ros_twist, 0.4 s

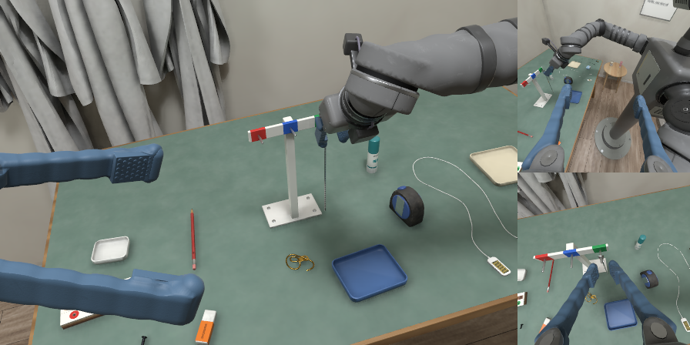R 633 1 248, 65 -2 -76, -3 -100 0, 22. L 293 281 479, 6 -90 -43, -100 -6 0, 124. Camera 72 251 687, 75 -15 -64, -27 -96 -10

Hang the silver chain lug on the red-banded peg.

right_twist: {linear: {x: 0.039, y: 0.000, z: -0.001}, angular: {x: 0.00, y: 0.00, z: 0.00}}
right_gripper: {position: 0.022}
left_twist: {linear: {x: 0.000, y: 0.000, z: 0.000}, angular: {x: 0.00, y: 0.00, z: 0.00}}
left_gripper: {position: 0.124}
